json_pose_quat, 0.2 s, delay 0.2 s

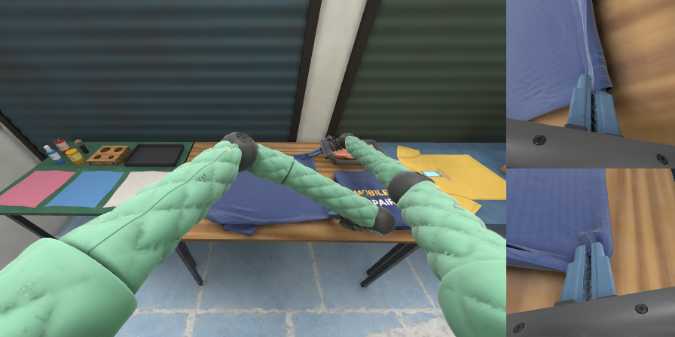R 1027 -354 842, 12 84 -54, 87 17 46, 4. L 596 -346 845, 60 30 -74, -38 -70 -60, 2. Base. Head 0 41. Camera 151 -8 1513, 75 0 -67, 0 -100 -1
{"right": {"position": [1.027, -0.354, 0.842], "rotation": [0.201, -0.471, -0.739, -0.437], "gripper": 0.004}, "left": {"position": [0.596, -0.346, 0.845], "rotation": [0.254, -0.887, 0.289, -0.256], "gripper": 0.002}, "base": [0.000, 0.000, 0.000], "head": [0.002, 0.719]}

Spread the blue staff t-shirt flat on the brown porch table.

{"right": {"position": [1.029, -0.359, 0.846], "rotation": [0.207, -0.468, -0.736, -0.444], "gripper": 0.040}, "left": {"position": [0.595, -0.351, 0.850], "gripper": 0.031}, "head": [0.002, 0.718]}
